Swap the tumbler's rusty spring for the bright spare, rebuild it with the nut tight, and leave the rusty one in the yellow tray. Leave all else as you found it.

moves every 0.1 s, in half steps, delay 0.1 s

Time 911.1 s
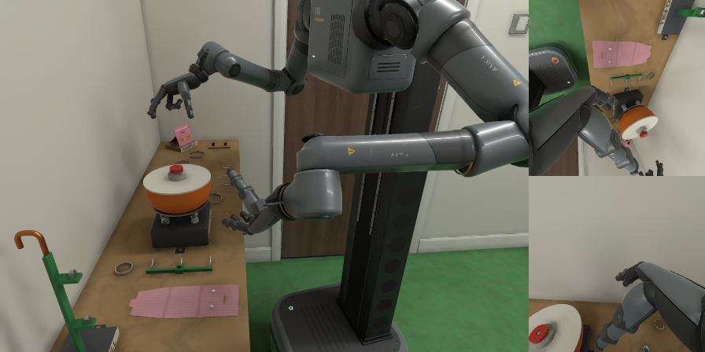C526 R436570496490582443401500517096t517487622i529606623m506607625r487540567e531561575 L487586400432490572507401492096t517513622i529394623m506393625r482393621e610543378

R501498496 L502500499
hold
hold
L500500500
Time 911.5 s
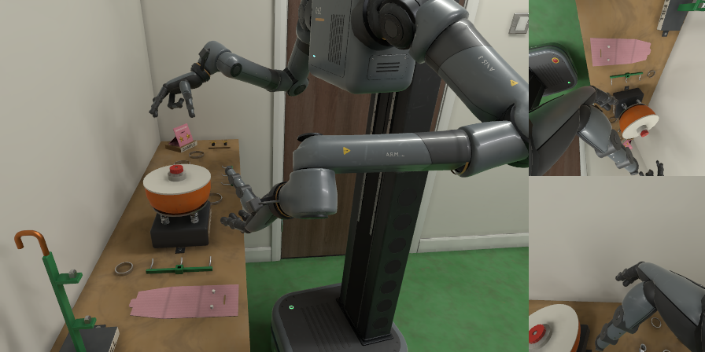C526 R437569497490582444402500518096t517487622i529606623m506607625r487540567e532561576 L487586401433490573507401492096t517513622i529394623m506393625r482393621e610543378

hold
hold
R502500492502502499500t500501500i500499500m500499500 L493506502500502500500
R505502481507502498500t500506502i499494501m500493500 L484514504
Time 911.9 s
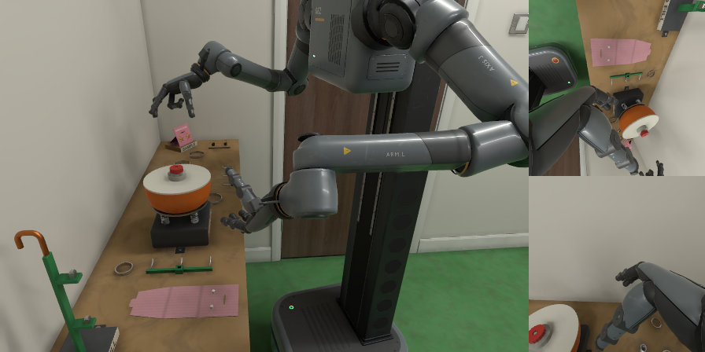C526 R437570497490582444402500518096t517487622i529606623m506607625r487540567e532561576 L487586401432490573507401492096t517513622i529394623m506393625r482393621e610543378

R508506469511504497500t500512502i499489501m500488500 L476522506501504498500
R511508459516504496500t500514502i499486501m500488500 L467530508501508498500
R514508448518506494500t500511500i499488500m500488500 L458538510501510498500
R516508440520506495500t500509499i499489500m500488500 L453542513501510498500
